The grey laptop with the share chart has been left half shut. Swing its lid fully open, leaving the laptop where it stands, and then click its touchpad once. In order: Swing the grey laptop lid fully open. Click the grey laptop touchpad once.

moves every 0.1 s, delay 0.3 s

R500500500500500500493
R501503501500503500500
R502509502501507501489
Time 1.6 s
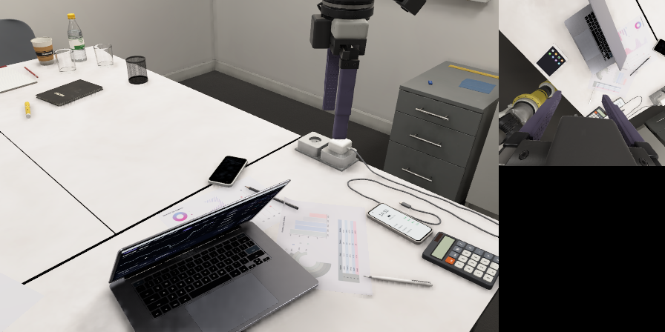C532 R531569390500600500499500600080e576517334

R502514503502511502500
R503517503503514503493
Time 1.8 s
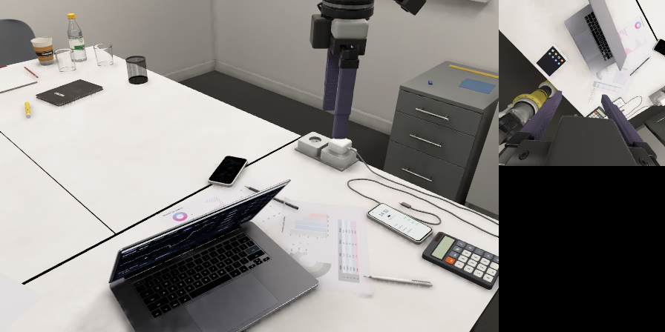C532 R531569390500600500500500600073e576517334

R503520504503516503500
R503521504503517503494
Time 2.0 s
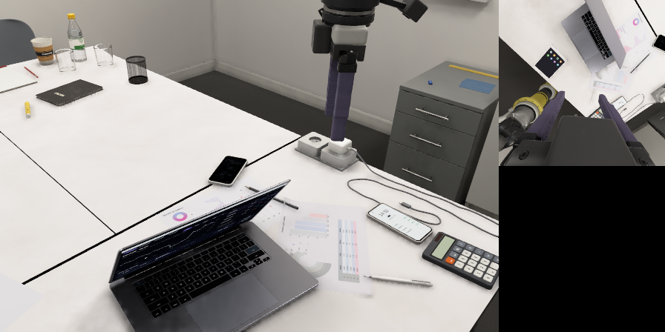C532 R532571390499600501506499600067e577517333

R503522505502518503500
R503521505502518503493
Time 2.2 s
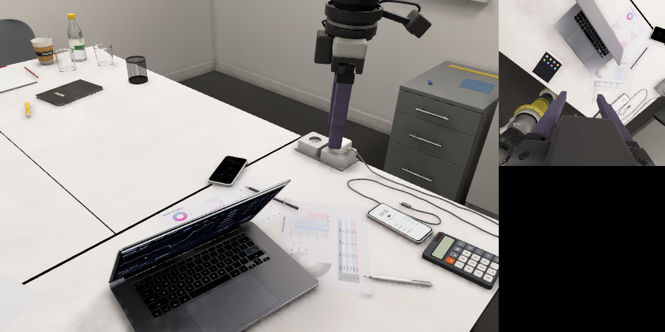C532 R532575391497600504518497598060e578516332

R503521505502518504500
R502520505503518504493
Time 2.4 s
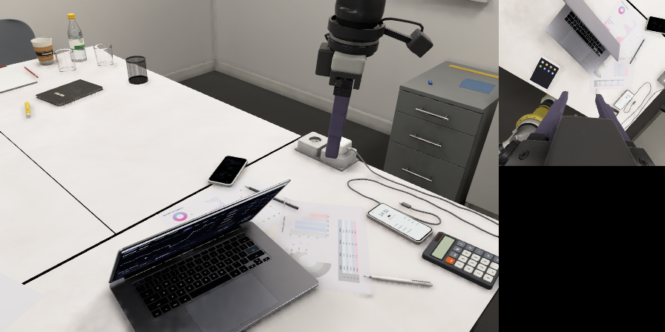C532 R533580392496600506531496595054e579516331

R502520506502517504500
R502520506502517504494
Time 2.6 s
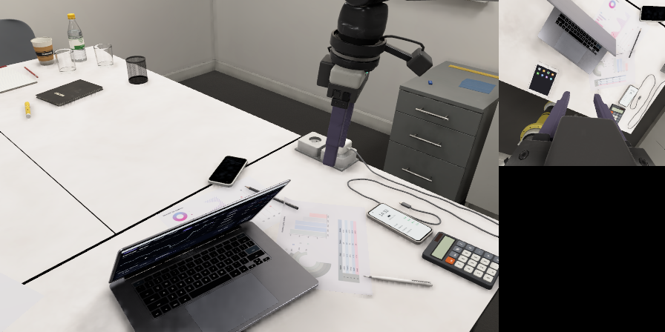C532 R533585393494600508543495590047e580516330

R501520506502517505500
R501520506502517505493
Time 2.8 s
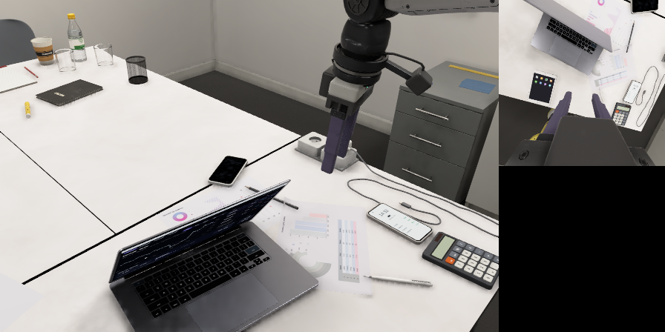C532 R534588394493599510553495585040e581516329

R501520506502517505500
R501520506501518505493
